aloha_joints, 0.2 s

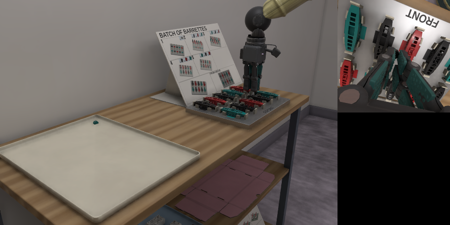R joints 164 62 -10 115 -74 -54 25, 557 -568 83, 1 1 -100, 6 100 1, 8. Torso joints 597. Base. Camera 157 535 411, 53 -77 -35, -82 -57 -1
[2.857, 1.085, -0.173, 2.012, -1.290, -0.949, 0.444, 0.07, 0.597, 0.000, 0.000, 0.000]

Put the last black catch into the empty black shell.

[2.874, 1.038, -0.258, 1.990, -1.242, -0.890, 0.406, 0.00, 0.597, 0.000, 0.000, 0.000]
